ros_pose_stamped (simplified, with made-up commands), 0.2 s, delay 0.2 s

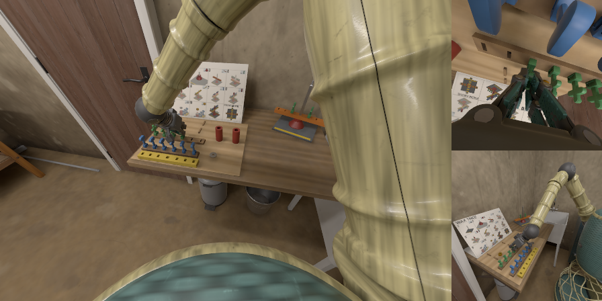R 714 168 69, 62 -15 -77, 24 97 0, 7. Base. Camera 132 -5 477, 72 -4 -69, -6 -100 0
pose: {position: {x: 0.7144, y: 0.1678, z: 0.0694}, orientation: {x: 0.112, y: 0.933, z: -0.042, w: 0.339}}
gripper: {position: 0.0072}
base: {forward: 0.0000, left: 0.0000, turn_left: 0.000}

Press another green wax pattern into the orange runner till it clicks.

pose: {position: {x: 0.7148, y: 0.1593, z: 0.0946}, orientation: {x: 0.118, y: 0.932, z: -0.044, w: 0.339}}
gripper: {position: 0.0003}
